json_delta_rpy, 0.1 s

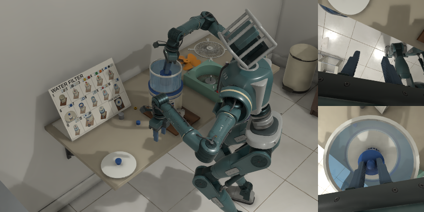R 445 8 1016, 18 11 -98, 50 -86 -1, 26. L 339 397 926, 1 -1 -100, -26 -97 0, 50. Base. Camera -133 1730 2297, 26 -72 -64, -94 -34 0

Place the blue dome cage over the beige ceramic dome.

{"right": {"grip": 0.27}}
